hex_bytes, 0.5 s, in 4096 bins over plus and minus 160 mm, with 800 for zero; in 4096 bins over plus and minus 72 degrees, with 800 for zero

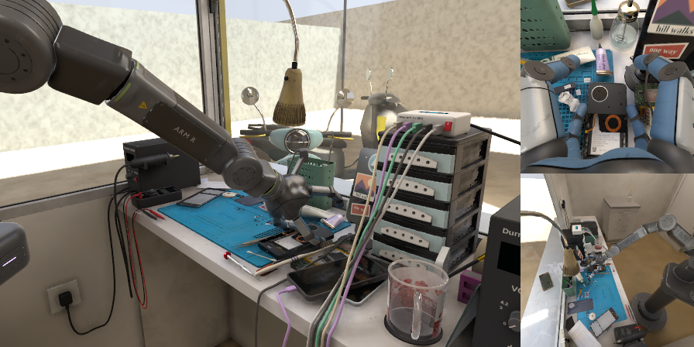R 112 308 759, 62 61 49, 10 56 -82, 107, tips 0 -61 146, 60 0 146, -2 62 146, -60 -2 147. Camera 361, -1 26 96, 100 3 0

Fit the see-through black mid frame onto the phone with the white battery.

7F381C7D67F87EB7FD63B8007D78008278008018128108087D2824806
